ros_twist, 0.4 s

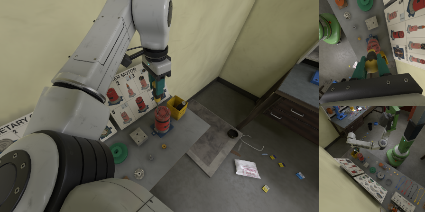R 833 165 354, 0 0 -100, 89 46 0, 31. Base. Head -6 52. Camera 517 187 651, 61 -6 -79, -10 -99 0

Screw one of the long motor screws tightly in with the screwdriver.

twist: {linear: {x: -0.002, y: -0.001, z: -0.001}, angular: {x: 0.02, y: 0.00, z: 2.20}}
gripper: {position: 0.021}
cmd_vel: {linear: {x: 0.000, y: 0.000}, angular: {z: 0.000}}
head: {pan: 0.00, tilt: 0.00}
